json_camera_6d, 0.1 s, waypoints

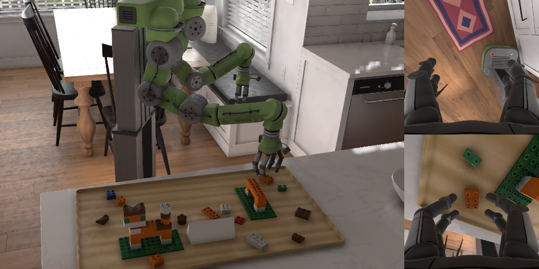R 251 139 1771, -3 89 46, -74 28 -61, 53, tips 19 -34 147, 18 34 146, -18 34 147, -18 -34 147. L 202 -179 2353, -3 89 46, -20 44 -87, 126, tips 18 74 147, 18 -74 147, -18 -74 147, -18 74 147. Base. Camera 982, 3 -89 -46
{"right": {"position": [0.251, 0.139, 1.771], "rotation": [0.669, 0.360, -0.650, -0.742, 0.282, -0.608], "gripper": 0.053, "thumb": [0.019, -0.034, 0.147], "index": [0.018, 0.034, 0.146], "middle": [-0.018, 0.034, 0.147], "ring": [-0.018, -0.034, 0.147]}, "left": {"position": [0.202, -0.179, 2.353], "rotation": [0.979, 0.122, -0.165, -0.202, 0.442, -0.874], "gripper": 0.126, "thumb": [0.018, 0.074, 0.147], "index": [0.018, -0.074, 0.147], "middle": [-0.018, -0.074, 0.147], "ring": [-0.018, 0.074, 0.147]}, "base": [0.000, 0.000, 0.000]}

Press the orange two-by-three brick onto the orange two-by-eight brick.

{"right": {"position": [0.251, 0.157, 1.781], "rotation": [0.676, 0.356, -0.645, -0.736, 0.286, -0.613], "gripper": 0.031, "thumb": [0.019, -0.022, 0.147], "index": [0.018, 0.022, 0.146], "middle": [-0.018, 0.021, 0.147], "ring": [-0.018, -0.023, 0.147]}, "left": {"position": [0.202, -0.179, 2.353], "rotation": [0.979, 0.122, -0.165, -0.202, 0.441, -0.874], "gripper": 0.126, "thumb": [0.018, 0.074, 0.147], "index": [0.018, -0.074, 0.147], "middle": [-0.018, -0.074, 0.147], "ring": [-0.018, 0.074, 0.147]}, "base": [0.000, 0.000, 0.001]}
